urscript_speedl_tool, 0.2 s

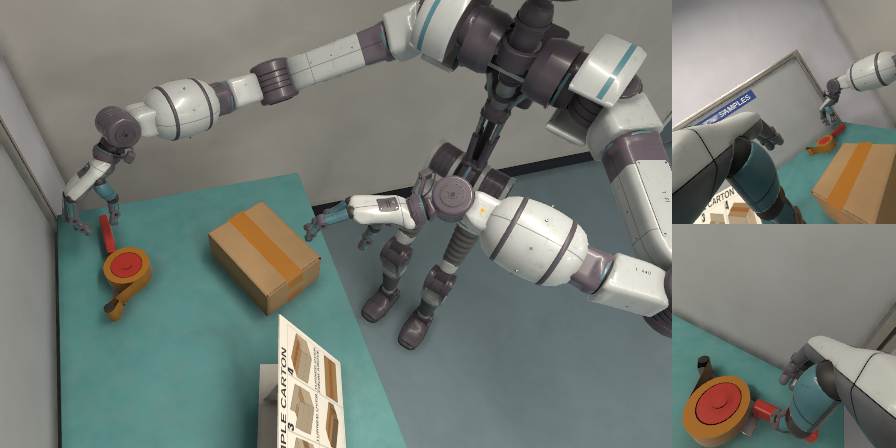R -487 1032 741, 16 94 -31, -87 -1 -49, 42, tips 21 26 153, 29 89 155, 6 89 154. L 98 839 608, -49 87 -8, 86 50 14, 119, tips 21 14 152, 30 -128 154, 5 -130 154. Base. Camera 1137, 9 79 61, 99 -11 0

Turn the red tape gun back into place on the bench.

speedl(in_tool([0.040, 0.000, -0.201, 0.00, 0.00, 0.00]), a=5) # right
rq_move(164) # right
set_thumb([0.000, 0.000, 0.000]) # right
set_index([0.000, 0.000, 0.000]) # right
set_middle([0.000, 0.000, 0.000]) # right
speedl(in_tool([0.000, 0.000, 0.000, 0.00, 0.00, 0.00]), a=5) # left
rq_move(0) # left
set_thumb([0.000, 0.000, 0.000]) # left
set_index([0.000, 0.000, 0.000]) # left
set_middle([0.000, 0.000, 0.000]) # left
set_base([0.000, 0.000, 0.00])
